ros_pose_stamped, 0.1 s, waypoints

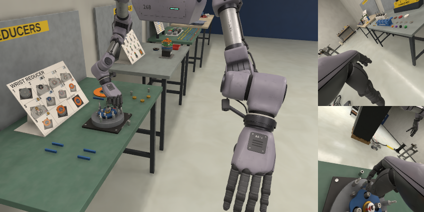R 79 -253 99, -1 4 -100, 35 94 3, 2, tips 14 35 124, 21 58 125, 5 45 63, -12 43 55, -28 40 51. L 592 425 300, 0 0 -100, -100 0 0, 96, tips 15 12 123, 26 -105 124, 5 -106 125, -16 -106 122, -40 -102 103. Base. Camera 1010 416 692, -81 -36 -46, -42 91 3
right_pose: {position: {x: 0.0793, y: -0.2531, z: 0.0987}, orientation: {x: -0.176, y: -0.984, z: -0.018, w: 0.010}}
right_gripper: {position: 0.0022}
right_thumb: {thumb_x: 0.0136, thumb_y: 0.0346, thumb_z: 0.1239}
right_index: {index_x: 0.0214, index_y: 0.0585, index_z: 0.1253}
right_middle: {middle_x: 0.0050, middle_y: 0.0453, middle_z: 0.0631}
right_ring: {ring_x: -0.0118, ring_y: 0.0426, ring_z: 0.0555}
right_little: {little_x: -0.0277, little_y: 0.0400, little_z: 0.0510}
left_pose: {position: {x: 0.5925, y: 0.4245, z: 0.2997}, orientation: {x: 0.707, y: -0.707, z: 0.000, w: 0.000}}
left_gripper: {position: 0.0960}
left_thumb: {thumb_x: 0.0150, thumb_y: 0.0120, thumb_z: 0.1231}
left_index: {index_x: 0.0259, index_y: -0.1054, index_z: 0.1244}
left_middle: {middle_x: 0.0050, middle_y: -0.1062, middle_z: 0.1253}
left_ring: {ring_x: -0.0161, ring_y: -0.1063, ring_z: 0.1217}
left_little: {little_x: -0.0397, little_y: -0.1020, little_z: 0.1032}
base: {forward: 0.0000, left: 0.0000, turn_left: 0.000}

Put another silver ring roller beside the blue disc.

right_pose: {position: {x: 0.0798, y: -0.2546, z: 0.0899}, orientation: {x: -0.175, y: -0.983, z: -0.058, w: 0.007}}
right_gripper: {position: 0.0000}
right_thumb: {thumb_x: 0.0178, thumb_y: 0.0456, thumb_z: 0.1208}
right_index: {index_x: 0.0204, index_y: 0.0475, index_z: 0.1213}
right_middle: {middle_x: 0.0050, middle_y: 0.0445, middle_z: 0.0636}
right_ring: {ring_x: -0.0115, ring_y: 0.0418, ring_z: 0.0560}
right_little: {little_x: -0.0273, little_y: 0.0392, little_z: 0.0515}
left_pose: {position: {x: 0.5925, y: 0.4247, z: 0.2999}, orientation: {x: 0.707, y: -0.707, z: 0.000, w: 0.000}}
base: {forward: 0.0006, left: -0.0002, turn_left: 0.000}
